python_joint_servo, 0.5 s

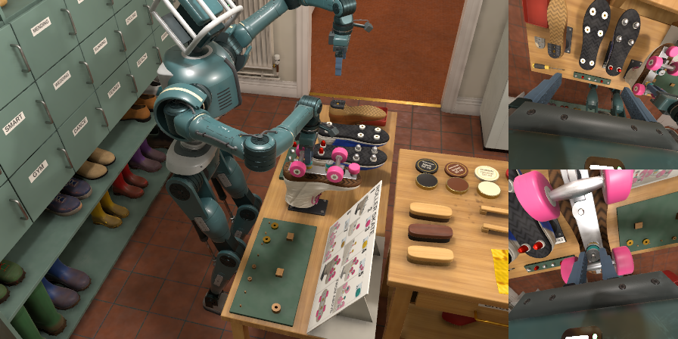R joints 92 28 -97 106 -90 84 79, 415 -69 232, 0 0 -100, -1 -100 0, 24. L joints 123 43 -105 91 114 -98 46, 473 223 435, 0 0 -100, 0 -100 0, 110. Torso joints 461. Base. Camera 624 -1265 1257, -24 71 -66, 96 27 -7
right.servo_j([1.601, 0.487, -1.688, 1.848, -1.571, 1.463, 1.373])
right.gripper.move(0.024)
left.servo_j([2.145, 0.743, -1.827, 1.580, 1.988, -1.710, 0.811])
left.gripper.move(0.110)
torso.move(0.461)
base.move(0.000, 0.000, 0.000)

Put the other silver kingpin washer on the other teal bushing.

right.servo_j([1.597, 0.503, -1.691, 1.857, -1.577, 1.458, 1.367])
right.gripper.move(0.000)
left.servo_j([2.145, 0.741, -1.827, 1.579, 1.988, -1.710, 0.813])
